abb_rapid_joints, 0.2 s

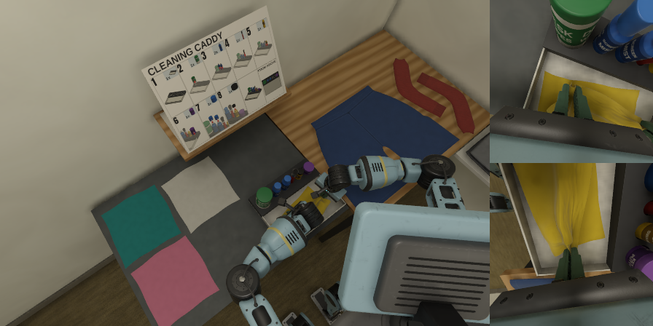R joints 92 52 -85 109 71 -82 -40, 461 -253 51, 1 0 -100, 99 13 1, 2. L joints 99 0 -95 87 55 -86 96, 484 -71 61, 31 4 -95, 12 -99 0, 11. Torso joints 416. Base. Camera 369 233 1210, 32 -24 -92, -60 -80 0
T_ROB_R: MoveAbsJ [92.0,51.6,-84.5,108.7,71.5,-82.0,-39.5], vmax, fine, tool0;
T_ROB_R: g_MoveTo 2.3;
T_ROB_L: MoveAbsJ [98.6,0.3,-95.0,86.5,54.8,-85.9,96.5], vmax, fine, tool0;
T_ROB_L: g_MoveTo 11.1;
Set_torso [416.4];
Set_base [0.0,0.0,0.0];

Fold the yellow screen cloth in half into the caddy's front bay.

T_ROB_R: MoveAbsJ [91.7,50.9,-84.7,107.4,71.1,-81.6,-40.7], vmax, fine, tool0;
T_ROB_R: g_MoveTo 0.0;
T_ROB_L: MoveAbsJ [97.5,-0.1,-93.7,82.2,57.6,-84.7,93.3], vmax, fine, tool0;
T_ROB_L: g_MoveTo 5.4;
Set_base [0.1,0.1,0.0];
